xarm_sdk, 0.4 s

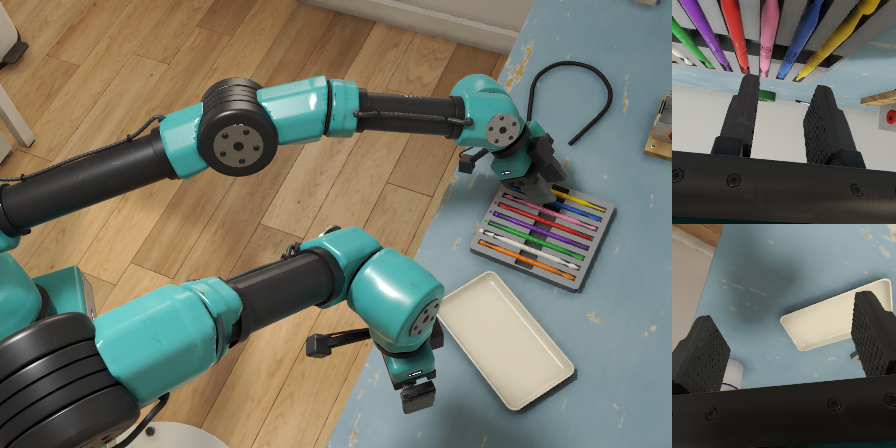R 594 -192 216, 0 0 -100, 0 100 0, 94. L 930 92 61, 47 -46 -75, 70 71 0, 36. Camera 490 -613 1249, 7 53 -84, 95 -28 -10
right.set_servo_cartesian([594.1, -192.1, 215.7, -180.0, 0.0, 180.0])
right.set_gripper_position(850)
left.set_servo_cartesian([930.4, 92.3, 60.9, -180.0, 41.2, 135.2])
left.set_gripper_position(327)

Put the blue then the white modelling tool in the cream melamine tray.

right.set_servo_cartesian([594.2, -192.1, 215.7, -180.0, 0.0, 180.0])
left.set_servo_cartesian([933.9, 91.8, 59.8, -180.0, 41.7, 135.2])
left.set_gripper_position(83)
